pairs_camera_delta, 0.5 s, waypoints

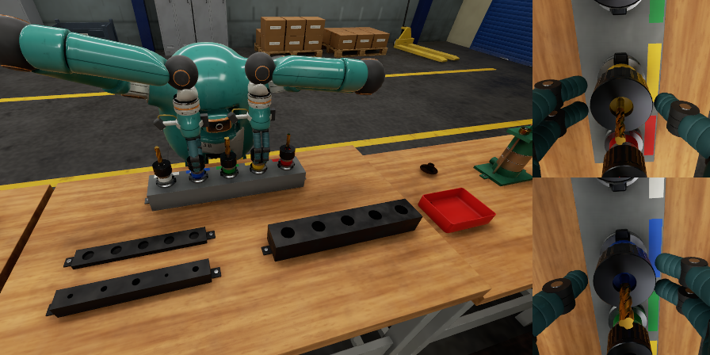R -194 -48 720, -3 77 63, -25 -62 74, 54, tips 0 -36 145, 12 35 147, -12 35 147. L -22 -74 762, -3 77 63, -18 -63 76, 53, tips 0 35 145, 12 -35 146, -12 -35 146. Base. Camera 549, 3 -78 -63

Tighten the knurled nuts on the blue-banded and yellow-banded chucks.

R: position x=+1 y=-1 z=+2 rotation rx=+2.1 ry=-45.7 rz=-37.8 grip=+1 thumb thumb_x=+0 thumb_y=+0 thumb_z=+0 index index_x=+0 index_y=+0 index_z=+0 middle middle_x=+0 middle_y=+0 middle_z=+0 | L: position x=-1 y=+0 z=+0 rotation rx=+2.3 ry=-46.1 rz=-38.1 grip=+1 thumb thumb_x=+0 thumb_y=+1 thumb_z=+0 index index_x=+0 index_y=-1 index_z=+0 middle middle_x=+0 middle_y=+0 middle_z=+0 | base forward=+0 left=+0 turn_left=+0.0
